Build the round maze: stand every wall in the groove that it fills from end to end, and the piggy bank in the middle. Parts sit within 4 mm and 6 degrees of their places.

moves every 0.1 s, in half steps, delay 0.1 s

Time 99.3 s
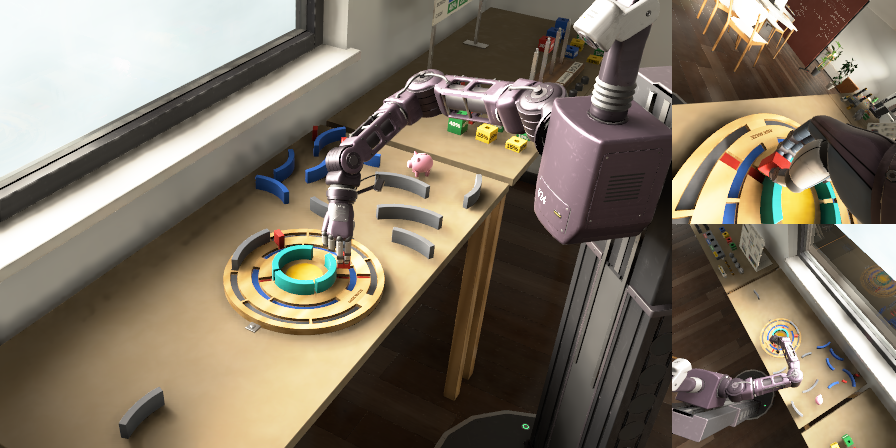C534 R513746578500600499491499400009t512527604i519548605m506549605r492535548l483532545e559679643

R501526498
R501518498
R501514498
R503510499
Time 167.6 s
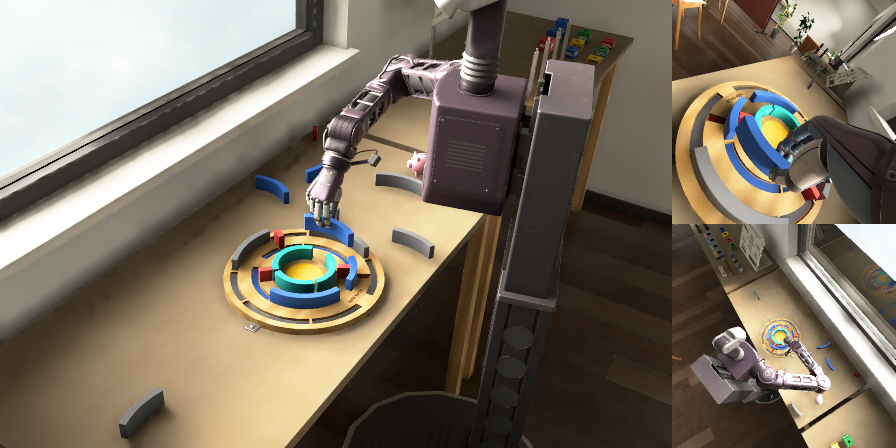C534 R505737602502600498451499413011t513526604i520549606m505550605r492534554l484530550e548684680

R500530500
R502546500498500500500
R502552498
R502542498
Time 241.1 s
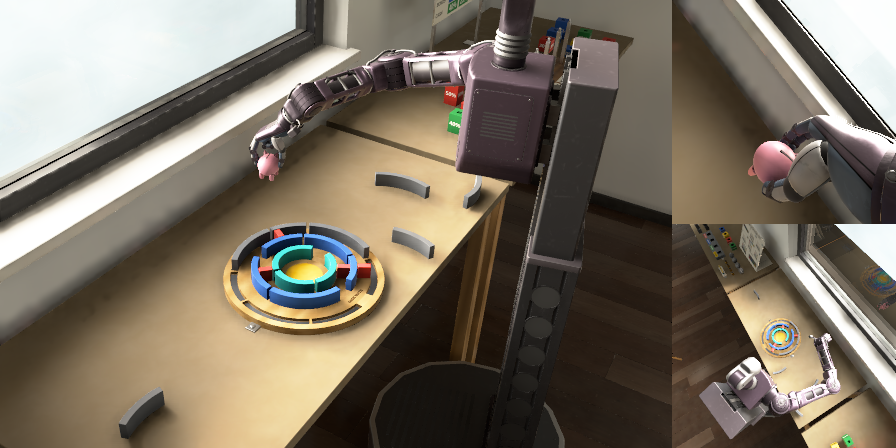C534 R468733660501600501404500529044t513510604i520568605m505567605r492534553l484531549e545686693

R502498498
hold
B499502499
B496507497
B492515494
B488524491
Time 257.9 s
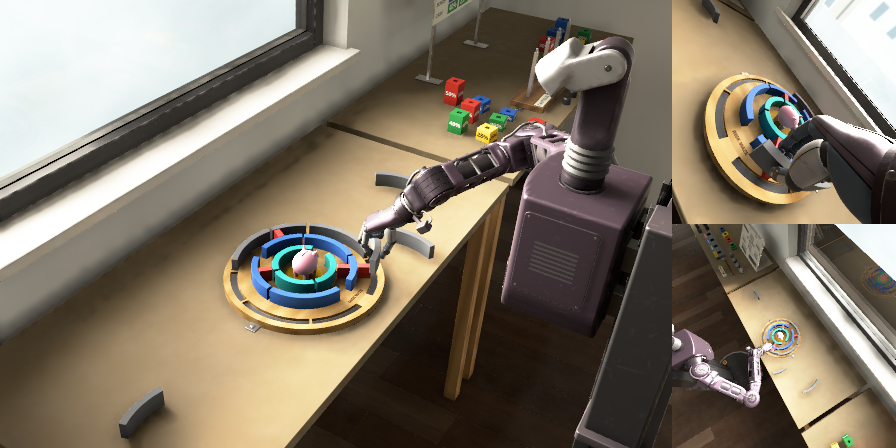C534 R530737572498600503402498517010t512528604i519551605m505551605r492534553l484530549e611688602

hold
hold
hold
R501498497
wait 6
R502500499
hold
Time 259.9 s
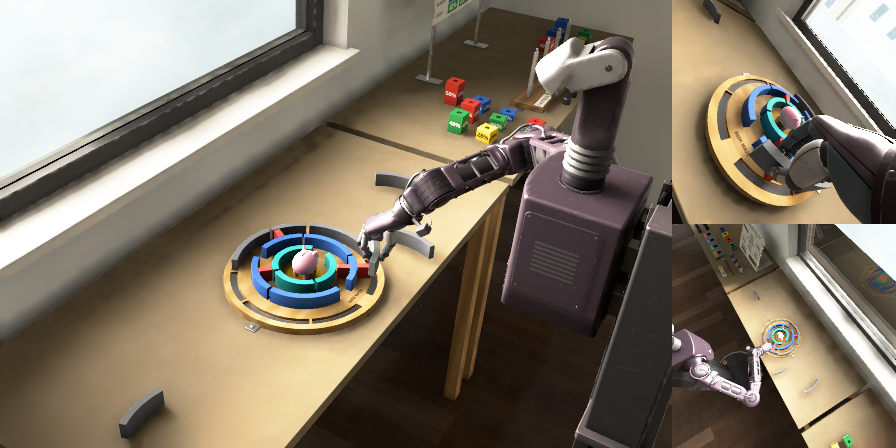C534 R530739572497600503402497518010t512528604i519551605m505551605r492534553l484530549e612689601

R501550497e500518491
R500542496
R499528498
R499518498
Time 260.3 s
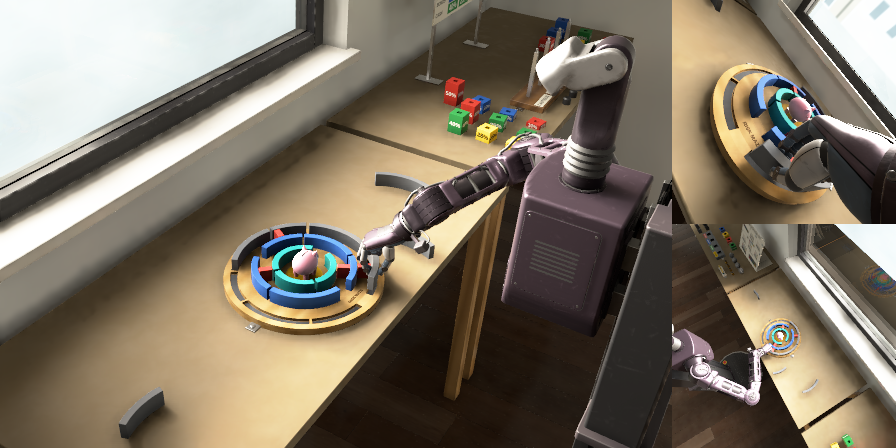C534 R530748572497600504402496519010t512528604i519551605m505551605r492534553l484530549e611693599

R501514497
R501510497
hold
R499502498
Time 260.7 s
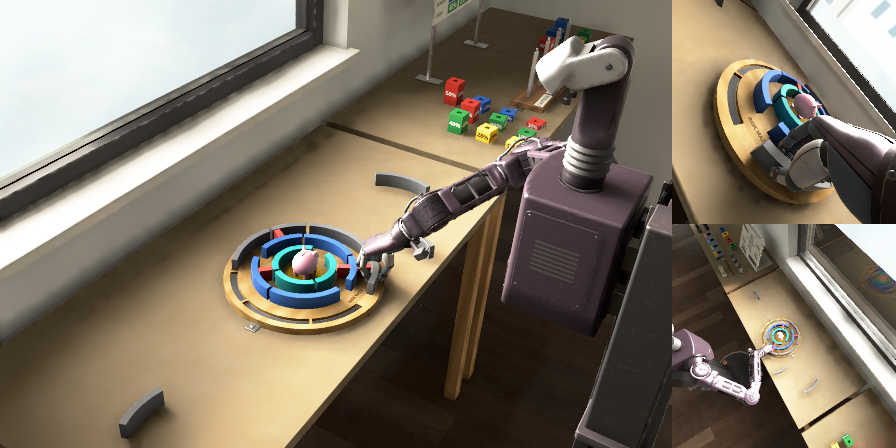C534 R530751572497600504402496519010t512528604i519551605m505551605r492534553l484530549e612694599

hold
hold
hold
Rt501507498i500497499m500497499
Rt500501500i500499500m500499500
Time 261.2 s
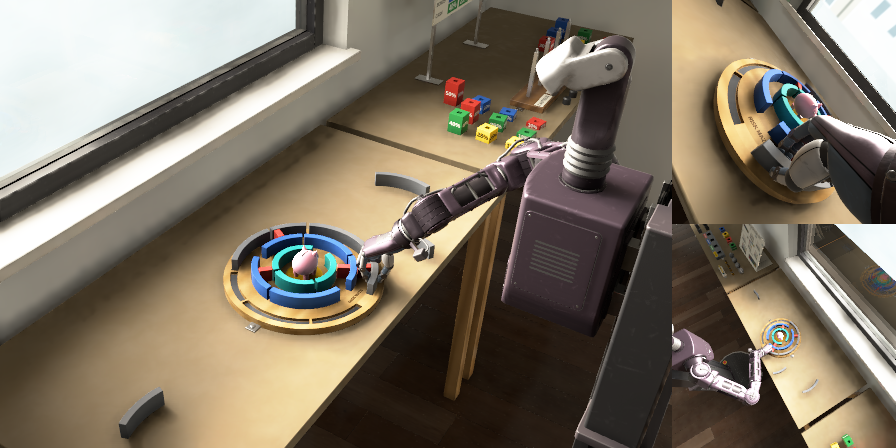C534 R530751572497600504402496519010t512528604i519551605m505551605r492534553l484530549e611694599

Rt500498500i500502500m500502500
R499494498t500496500i500504500m500504500
R499472498t500493500i500508500m500508500r500500501l499501500
R502450499500498500500t500493500
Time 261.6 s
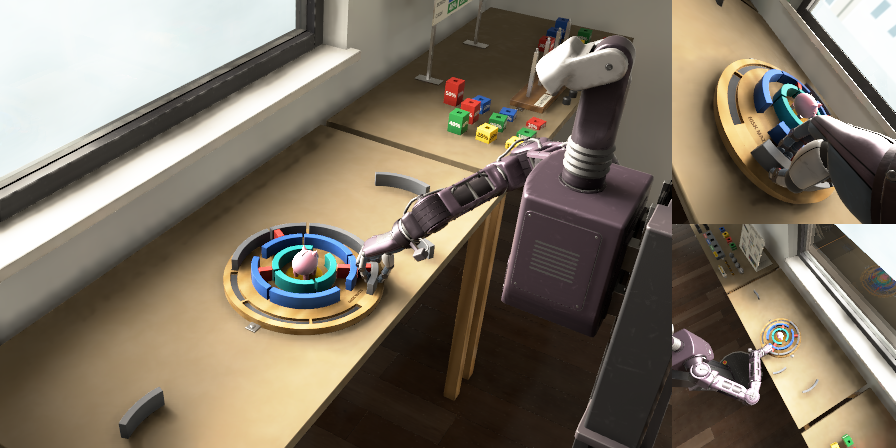C534 R530750572497600504402496519016t512525604i519554605m505554605r492534553l484530549e611693599

R505458506500492500500r500500501
R510478517500486500500r499500501l500501500
R519492531499476498500
R527492542499468498500r500500501l500501500
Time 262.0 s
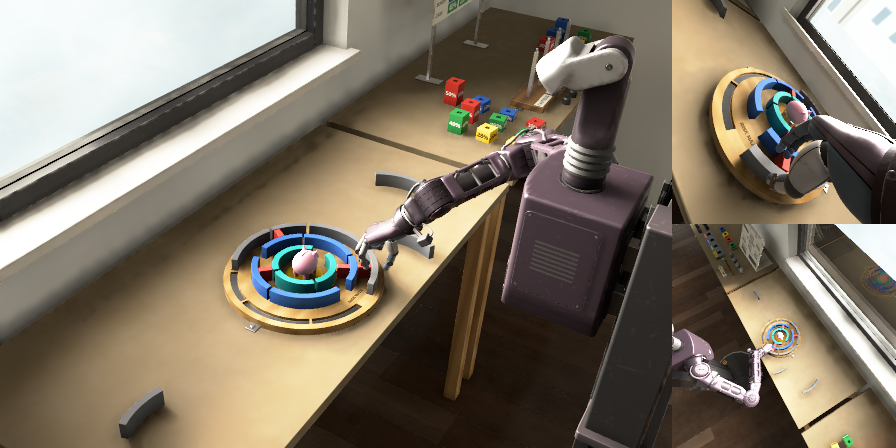C534 R531743574497600504401496512028t512519604i520560605m505560605r492533554l483531549e616687602

R531490550497462499500
R531490550497460499500l500501500
R531492550499460498500
R531494550499462498500
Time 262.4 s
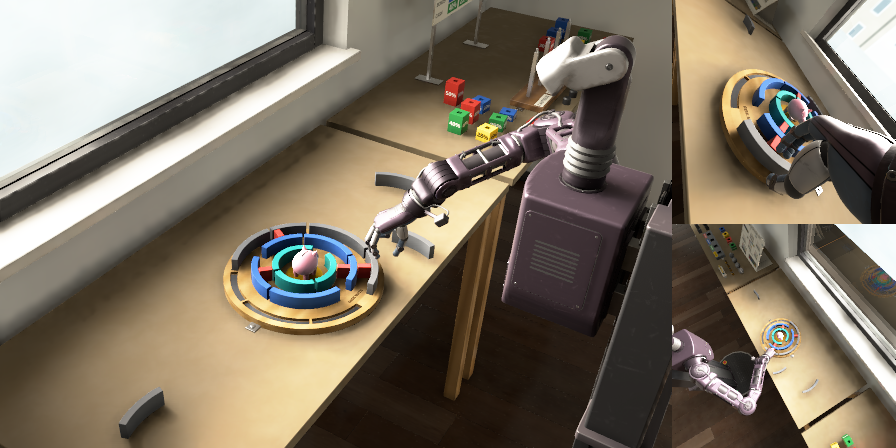C534 R538742584497600502401498485028t512519604i520560605m505560605r492533555l482532549e624677604

R531498550499462498500
R531500550499460498500l500500501
R531500550499458498500
R530502548499458498500
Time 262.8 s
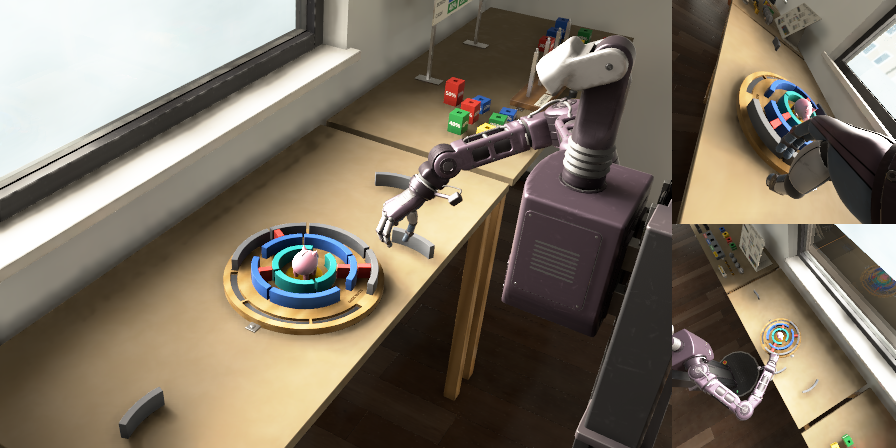C534 R544742595498600501409499458028t512519604i520560605m505560605r492533555l482532550e627674604

R531504545499460498500
R530506548501460497500
R530508548502460499500
R528512544500462500500
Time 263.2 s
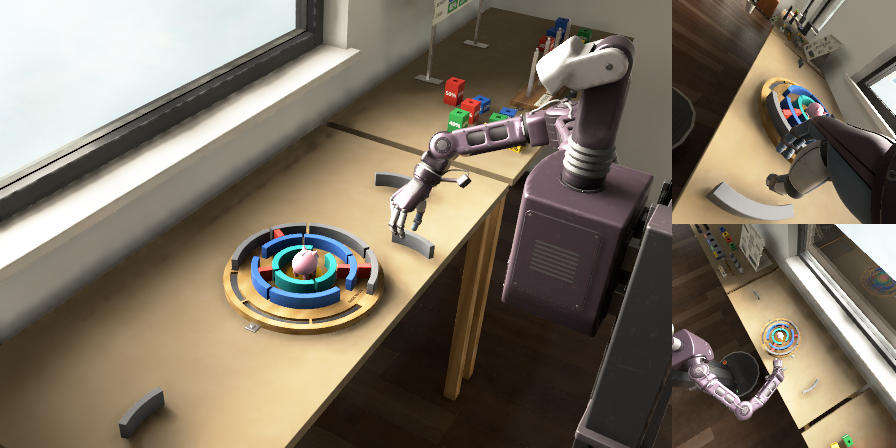C534 R551743606499600500425499434028t512519604i520560605m505560605r492533555l482532550e625676604

R520518533500472500500
R512524521501482497500
R507518510
R504508503502496499500
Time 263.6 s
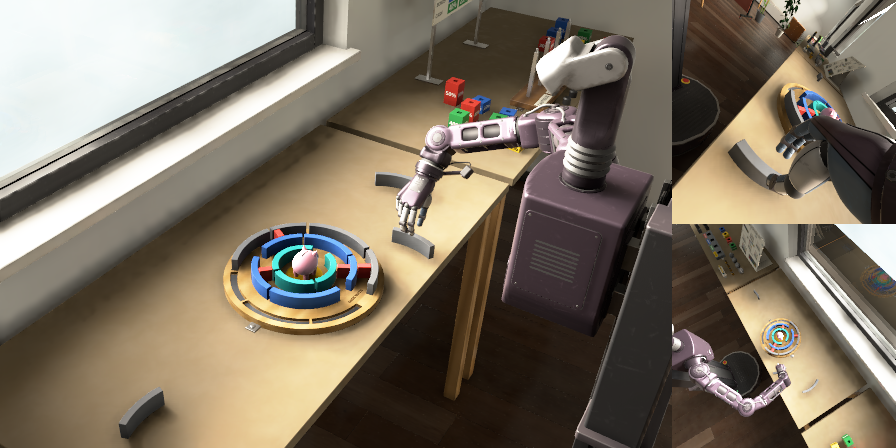C534 R555747612500600499438499422028t512519604i520560605m505560605r492533555l482532550e621679604

hold
R501500497
hold
hold
hold
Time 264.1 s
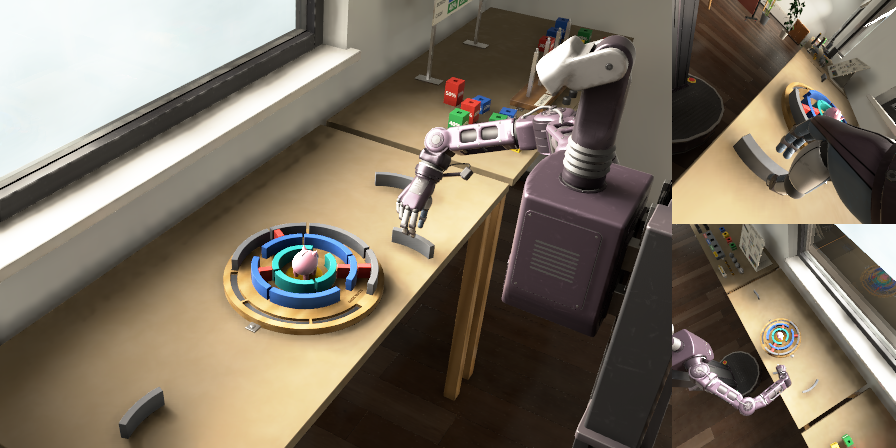C534 R555747613500600500438500421028t512519604i520560605m505560605r492533555l482532550e621679604

R498518496t500504500i500495500m500495500e491504500
R499534494500502500500e488510499
R498532496t500504500i500495500m500495500
R501518497t500503500i500495500m500495500
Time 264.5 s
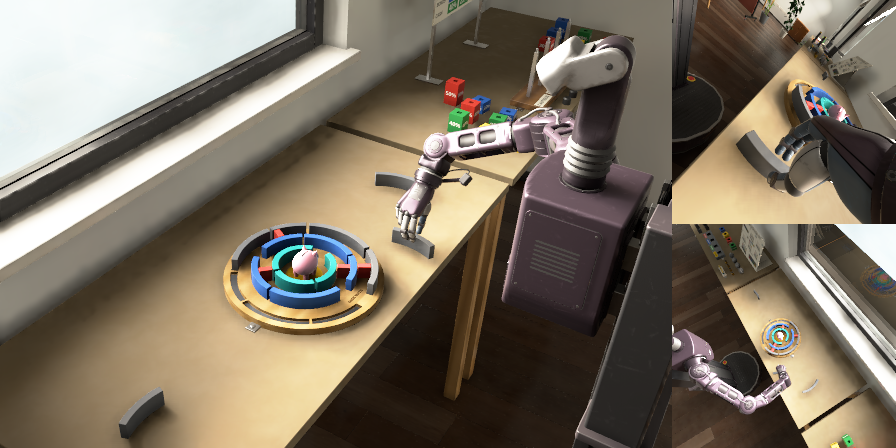C534 R555753612500600500438500422020t512523604i520555605m505555605r492533555l482532550e619680604

R501506497t500503500i500495500m500495500
R501502497t500503500i500495500m500495500
Rt500503500i500495500m500495500
R499500498t500501500i500494500m500495500
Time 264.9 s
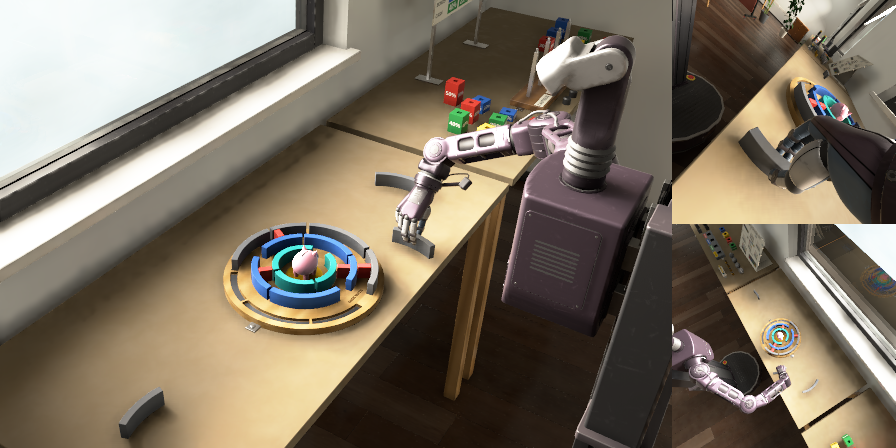C534 R555754612500600500438500422012t513525604i520550606m505550606r492533555l482532550e619681604

Rt500503499i500498499m500499499
Rt501510497i499497498m500498498r500501498l500501498
Rt502516495i499496497m499496497r500500497l501500498
Ri499494498l502498499
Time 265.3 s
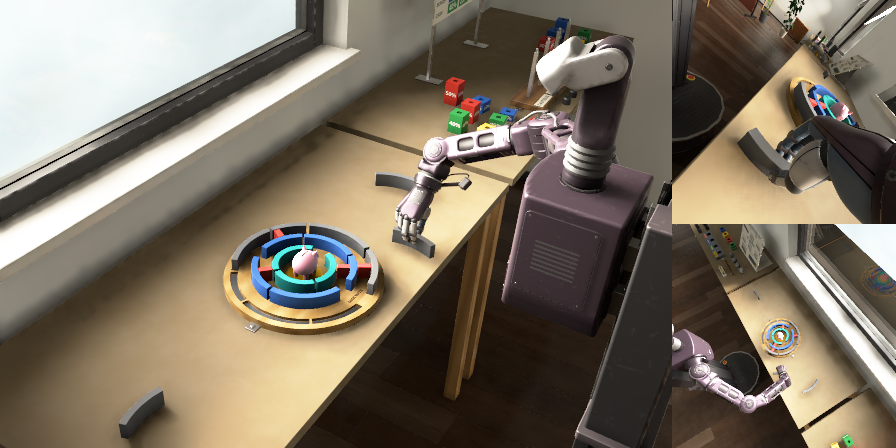C534 R555754612500600500438500422010t513526604i520549605m505549605r492534554l482533549e619681604

Rt501513496m500494497l501498499
Rt501512496l501498500
Rl501499501
hold
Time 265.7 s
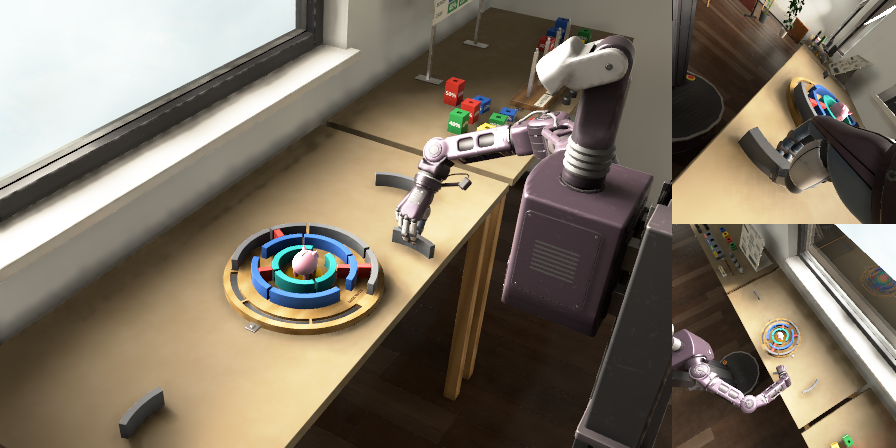C534 R555754612500600500438500422010t513527604i520549605m506549605r492533553l484530549e619681604

Rl501499501
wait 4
R501496497
R501492497
R501486497
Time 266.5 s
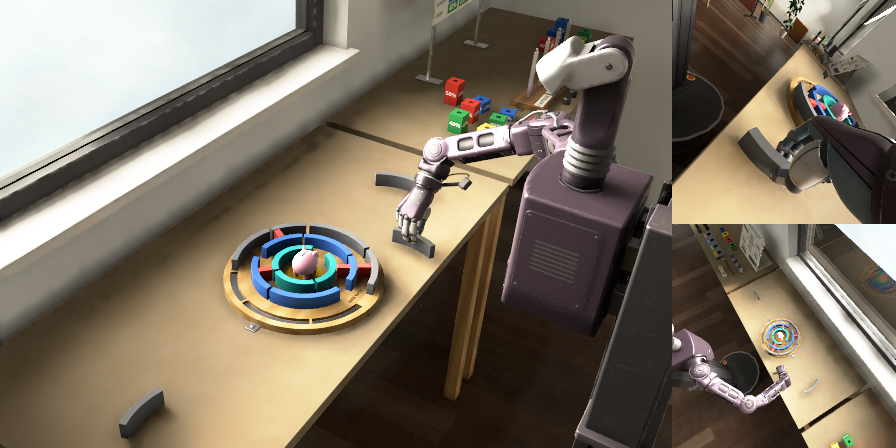C534 R555753612500600500438500422010t513527604i520549605m506549605r492533553l484529550e619681604

R501478497
R499460498
R499448498
R501462497
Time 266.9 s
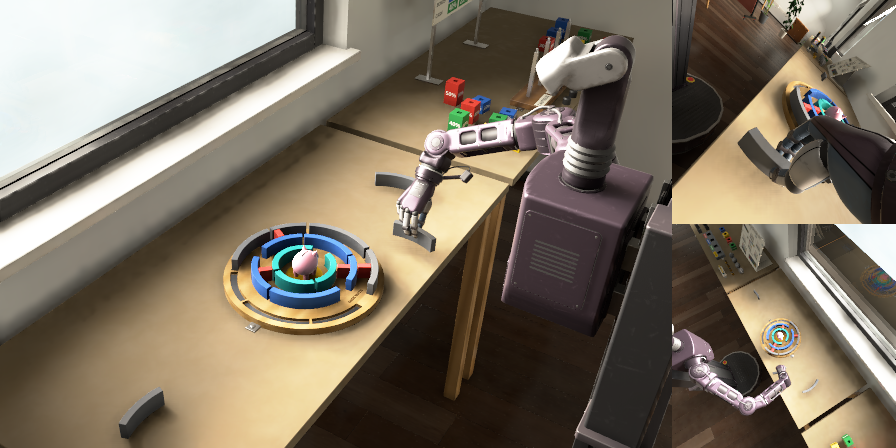C534 R555746612500600500438500422010t513527604i520549605m506549605r492533553l484529550e621678604

hold
hold
hold
R496470500500506500500
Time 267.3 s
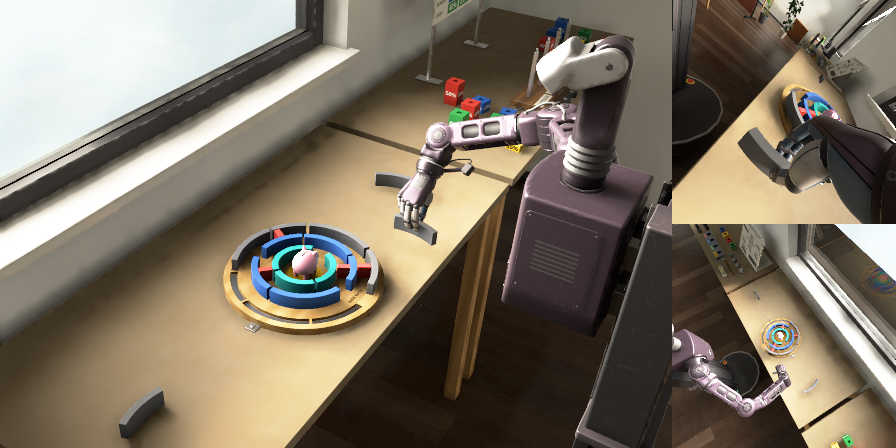C534 R555744612500600500438500422010t513527604i520549605m506549605r492533553l484529550e622677604

R492444502500512500500
R487452506500522500500
R484478508500532500500
R480490510500536500500
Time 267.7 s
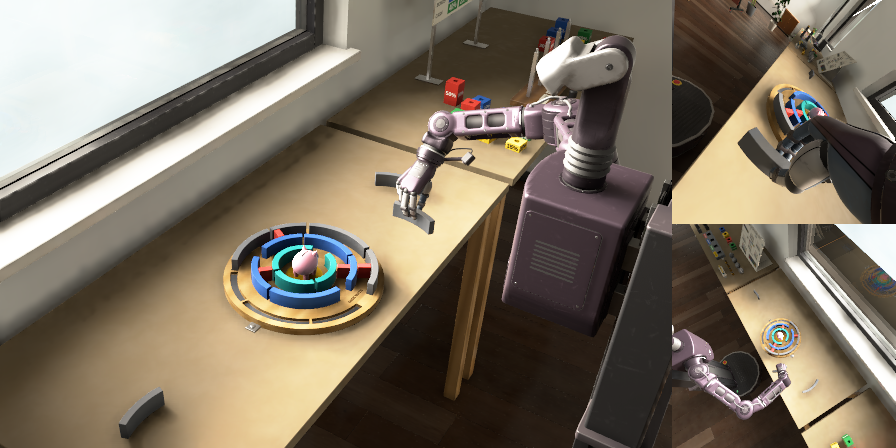C534 R553736614500600500427500432010t513527604i520549605m506549605r492533553l484529550e625674605

R481494511500538500500
R480494510500538500500
R480494510498538501500
R480494510498536501500e501492502
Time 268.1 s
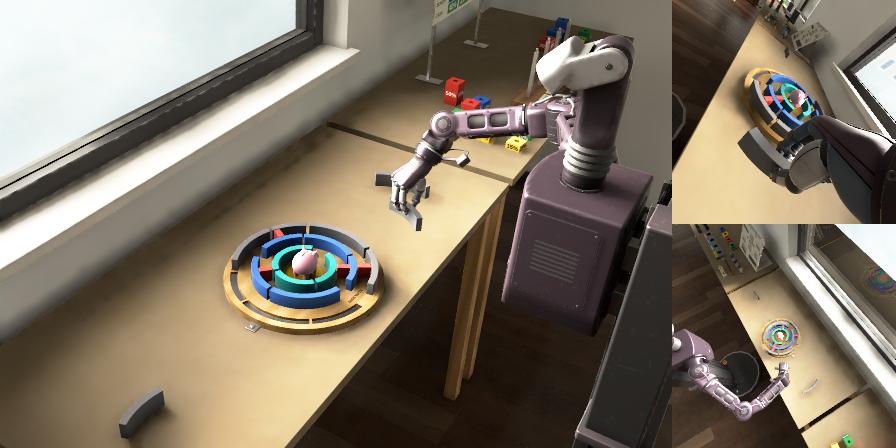C534 R549735616500600499411500454010t513527604i520549605m506549605r492533553l484529550e626673605

R480496510500536500500e501488502
R480496510500536500500
R480496510500538500500
R480498510500538500500
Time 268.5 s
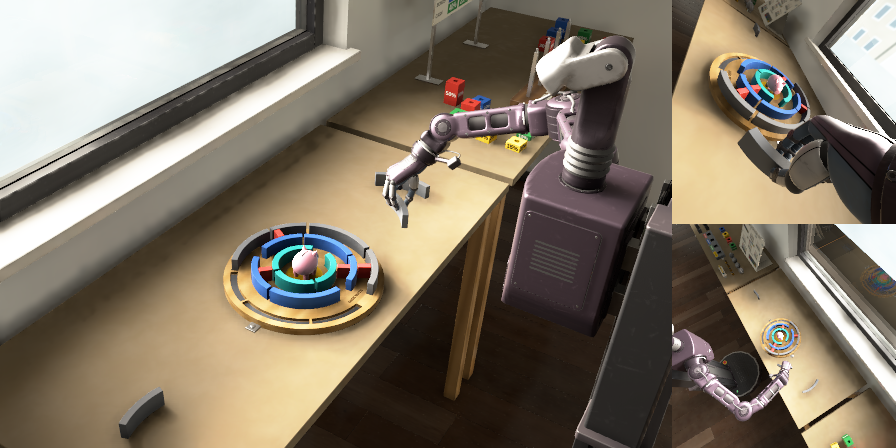C534 R544735619500600498402499479010t513527604i520549605m506549605r492533553l484529550e626671605

R480498510500538500500
R480498510500538500500
R482498509500538500500
R482498509501536502500
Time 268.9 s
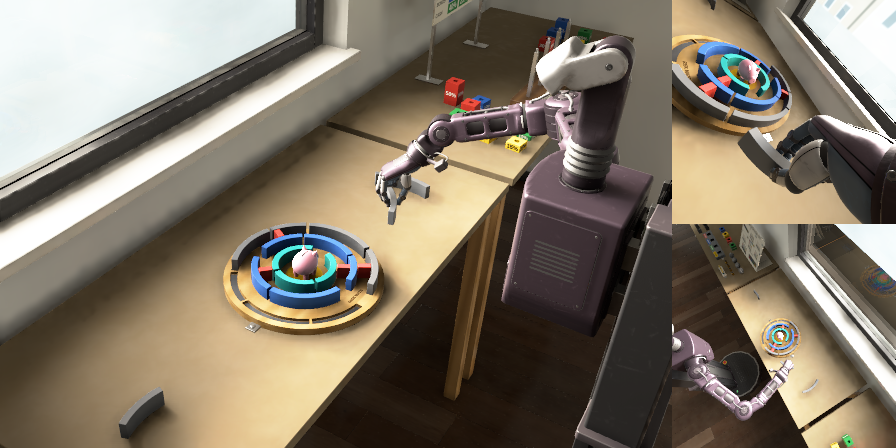C534 R541735621500600498400500506010t513527604i520549605m506549605r492533553l484529550e625670605

R480498510501538502500
R480500510500538500500
R480502510500538500500
R480502510500538500500
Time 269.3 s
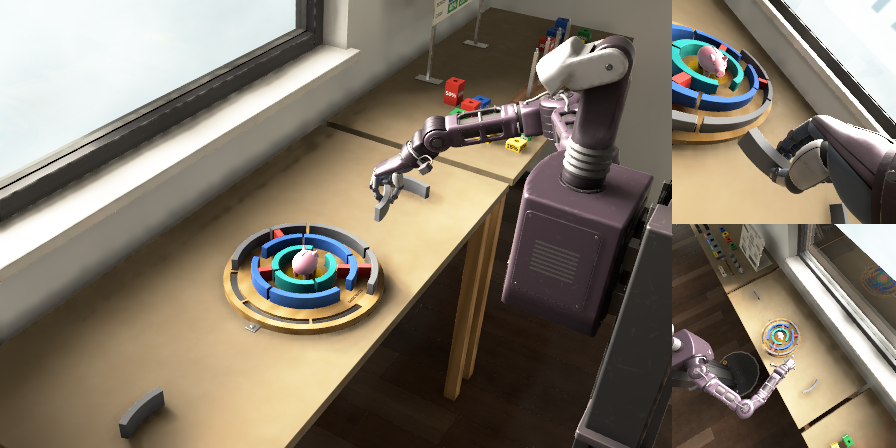C534 R536735624499600499406499533009t513527604i520549605m506549605r492533553l484529550e622671605

R480502510500538500500
R480500510501538502500
R480500510501538502500
R482500509501536502500e471506500
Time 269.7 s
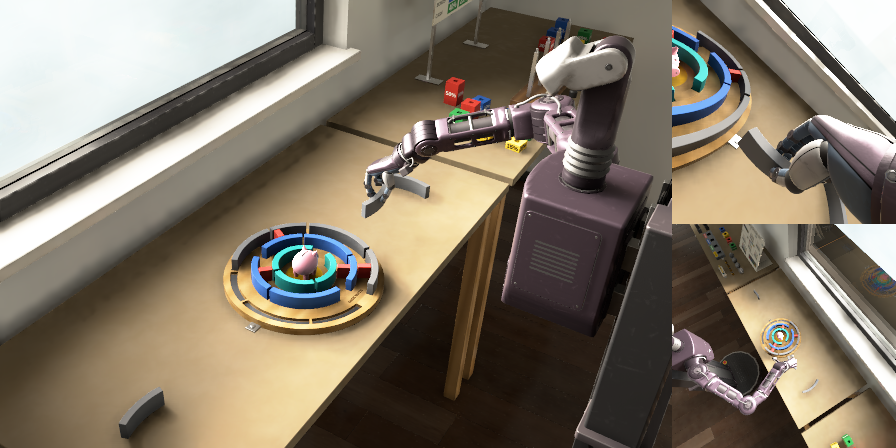C534 R532735627498600499418499557009t513527604i520549605m506549605r492533553l484529550e617673605

R482502509501534502500e471502500
R486500507500528500500e479504499
R491500504500518500500e484506499
R496500500500508500500
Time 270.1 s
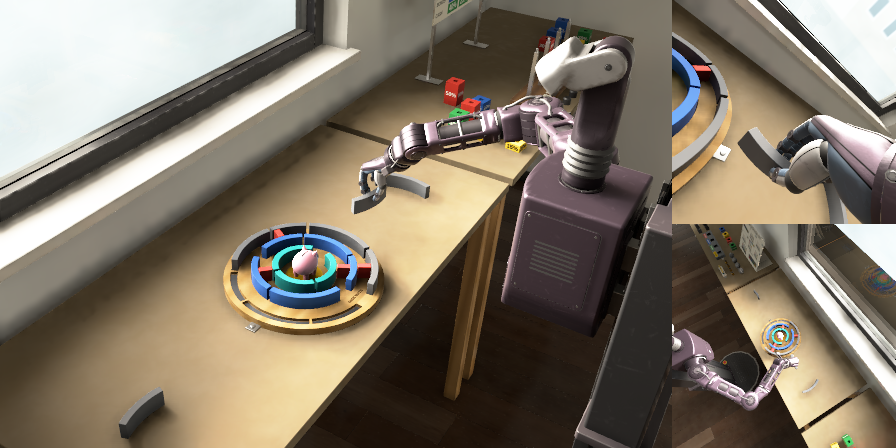C534 R529736629497600500431498572009t513527604i520549605m506549605r492533553l484529550e612674605

hold
hold
hold
B499504499
B498513496
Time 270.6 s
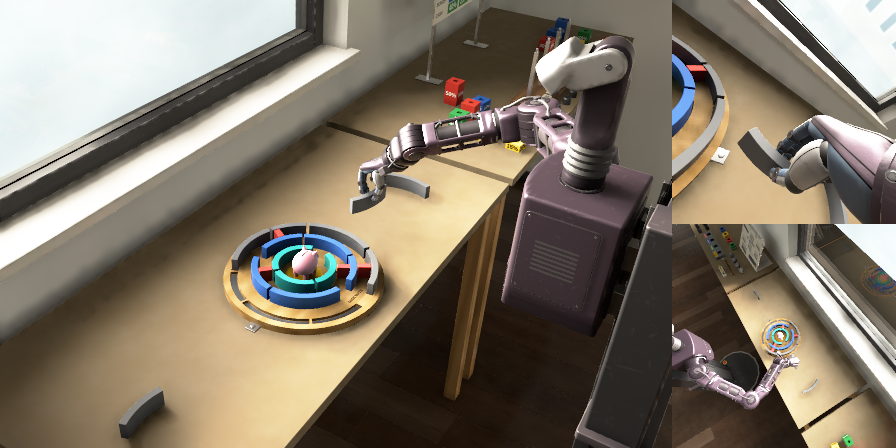C534 R529736629497600500431498573009t513527604i520549605m506549605r492533553l484529550e612674605

B497522493
B495531490
B494539487
B493546485
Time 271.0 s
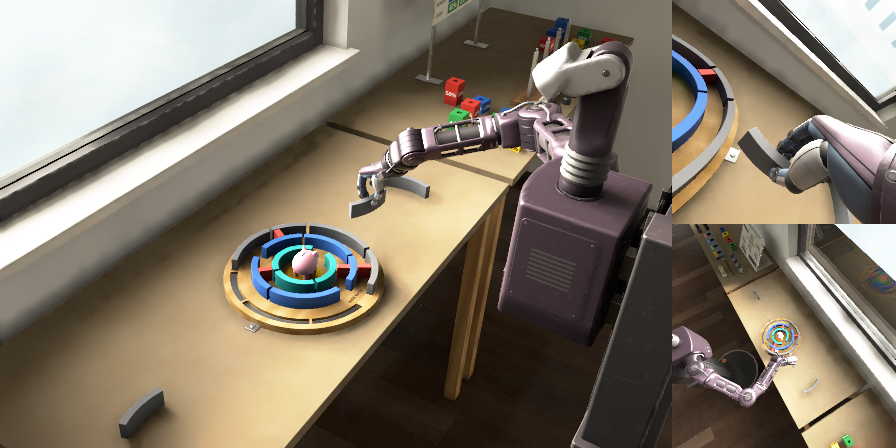C534 R528736620497600500433498574009t513527604i520549605m506549605r492533553l484529550e610674593

B492552483
B491558481
B491563480
B490565479
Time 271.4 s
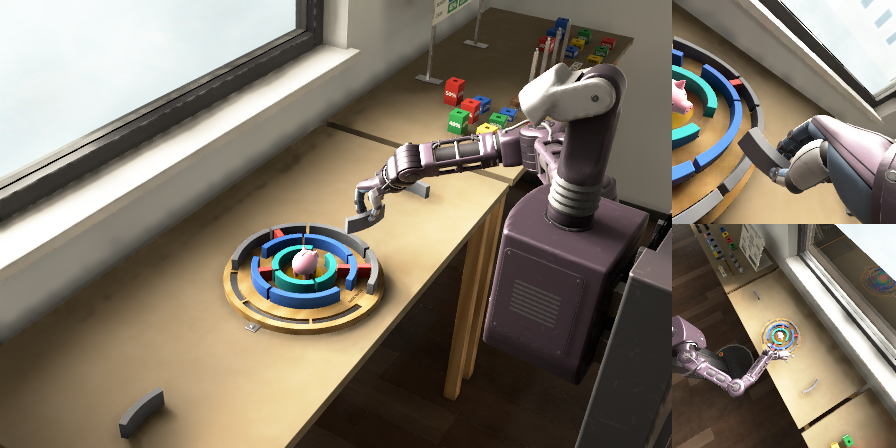C534 R526736603497600500437498578009t513527604i520549605m506549605r492533553l484529550e605674569

B490567479
B490568478
B490567478
B490566479
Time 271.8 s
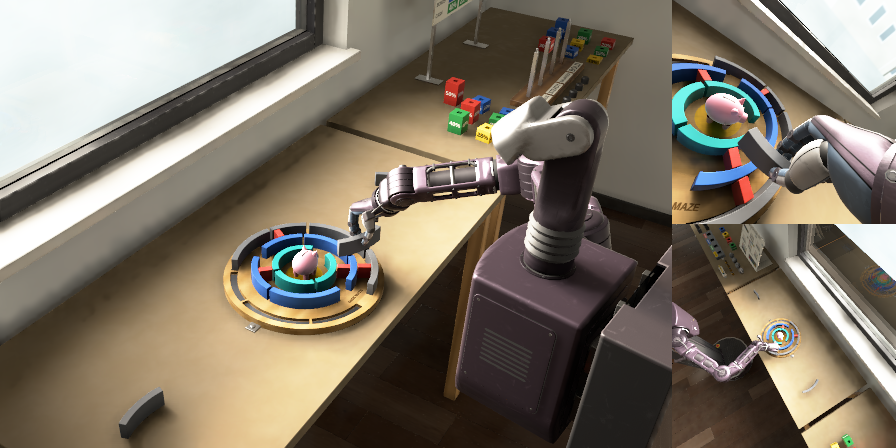C534 R521736580497600500443498582009t513527604i520549605m506549605r492533553l484529550e599674542

B491563480
B492559481
B492553483
B493546485
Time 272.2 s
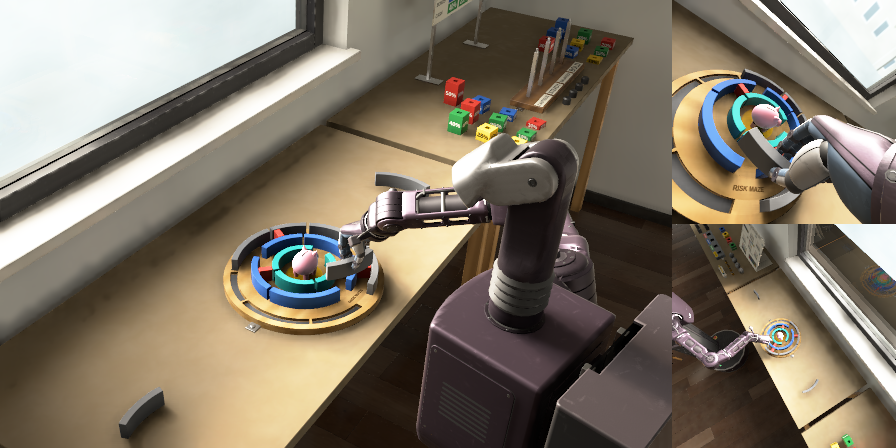C534 R515736560497600500448498585009t513527604i520549605m506549605r492533553l484529550e591674518

B494540487
B495532489
B496523492
B497514495
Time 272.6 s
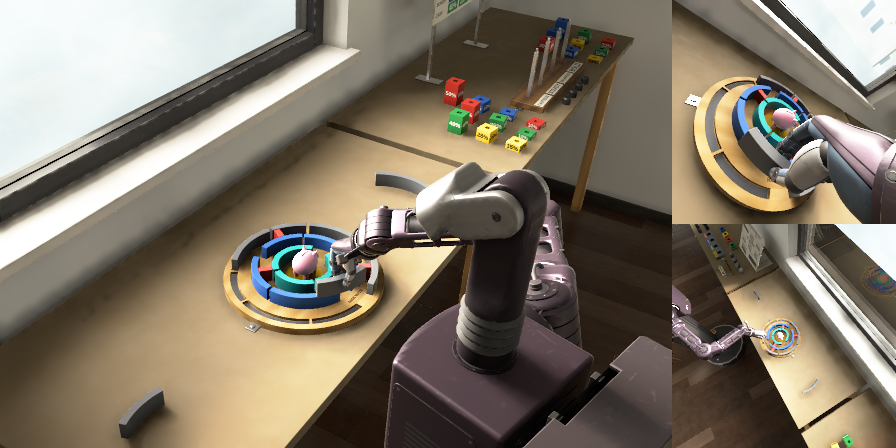C534 R512736548497600500451498587009t513527604i520549605m506549605r492533553l484529550e586674505

hold
hold
hold
hold
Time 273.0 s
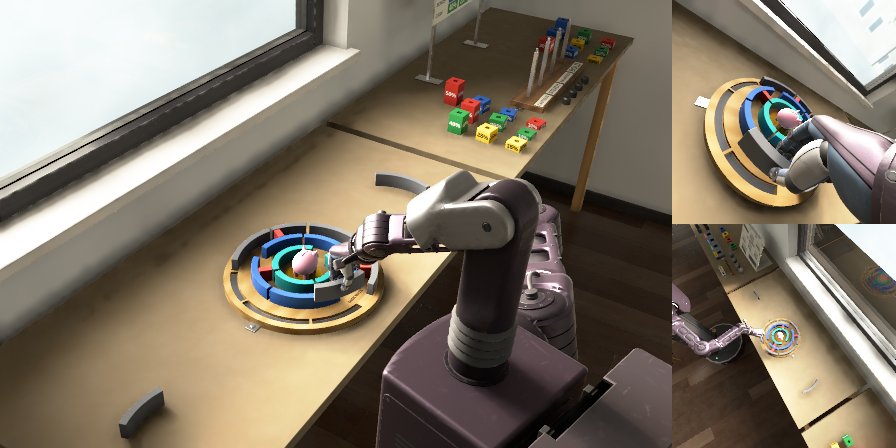C534 R512736547497600500451498587009t513527604i520549605m506549605r492533553l484529550e586674504

hold
R495506494
R492516494
R493516495
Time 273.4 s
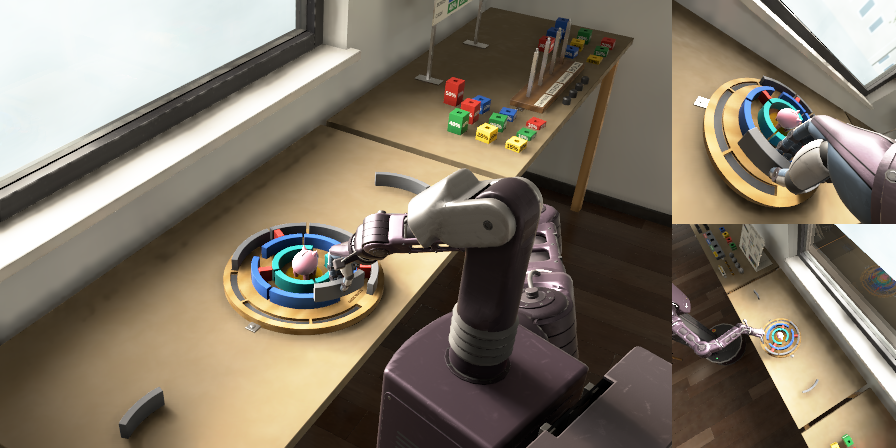C534 R511737547497600500451498587009t513527604i520549605m506549605r492533553l484529550e585675504

R496508495
hold
hold
hold
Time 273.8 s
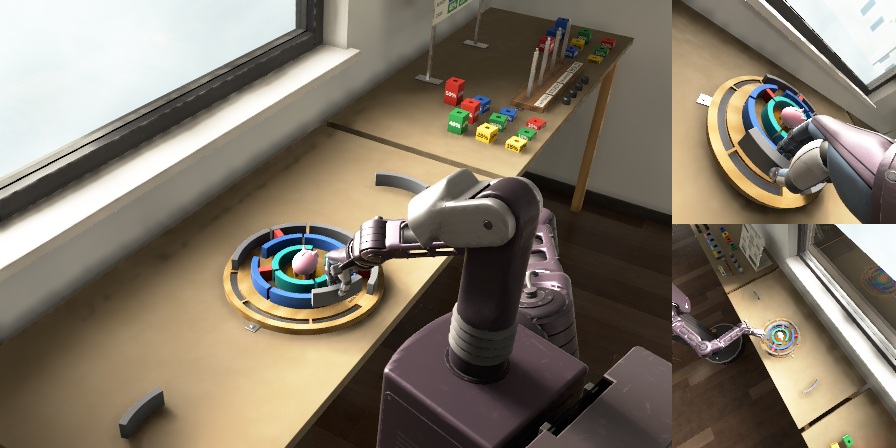C534 R510739546497600500451498587009t513527604i520549605m506549605r492533553l484529550e584676504

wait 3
R502506499503502500500
R503518497504502502500
R503536497
R502548499
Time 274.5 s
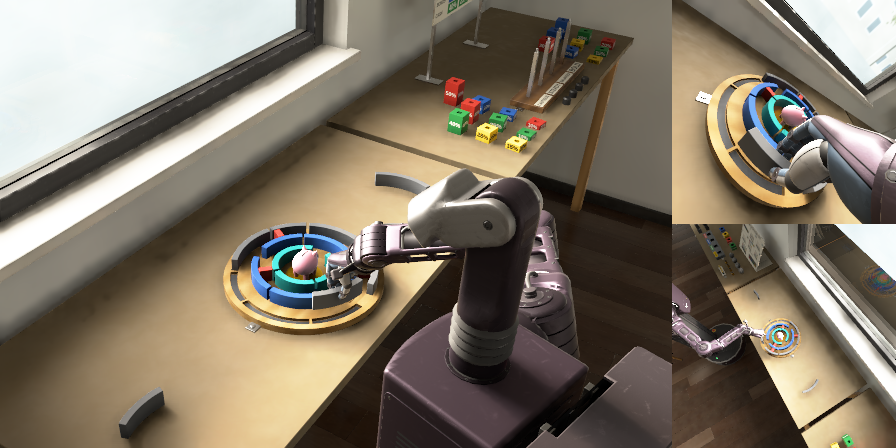C534 R511743546496600502452497588009t513527604i520549605m506549605r492533553l484529550e584678504

R500540497
R500526497
R500518497
R499514498
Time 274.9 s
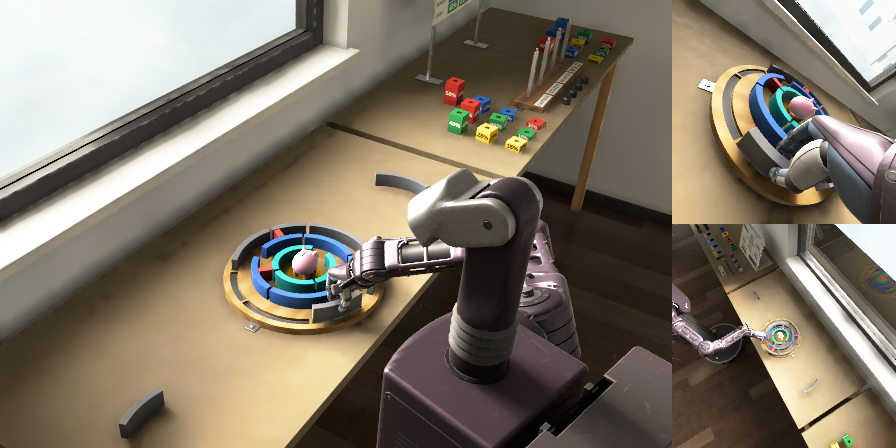C534 R511750546496600502452497588009t513527604i520549605m506549605r492533553l484529550e583681503

R499508498
hold
R500500497
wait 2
R500500497t501509497i499495498m500496498l500500501
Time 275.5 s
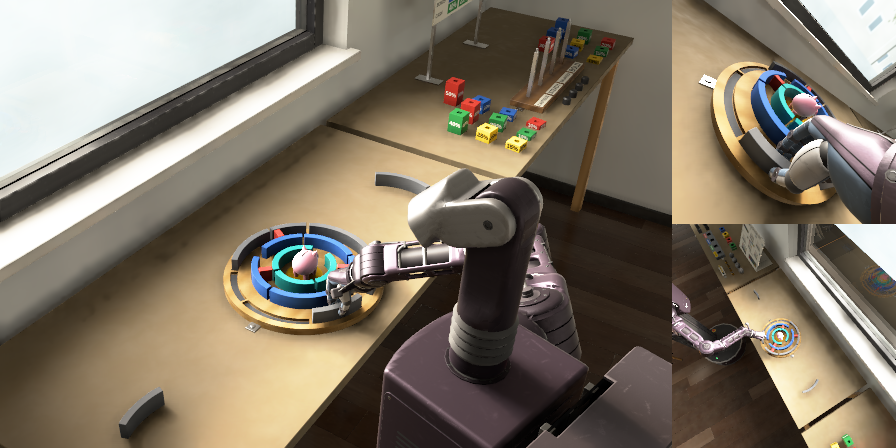C534 R511751546496600502452497588009t513527604i520549605m506549605r492533553l484529550e582682503

Rt500503499i500498499m500498499
Rt500499500i500501500m500501500l500500499
R499494498t500497500i500503500m500503500l500500499
R499470498t500495500i500505500m500505500
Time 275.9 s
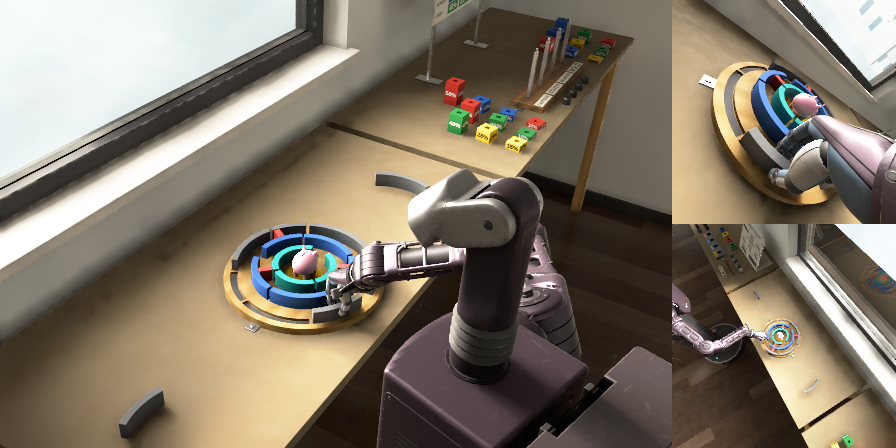C534 R511751546496600502452497588013t513525604i520550605m506551605r492533552l483529549e582682503

R497448497t500492500i500510500m500509500r500500501l500501500
R487456487500498500500t500495500m499508500r500500502l499502501
R471478475500496500500t500498501i500505500
R447488458500492500500l500502501e468500506
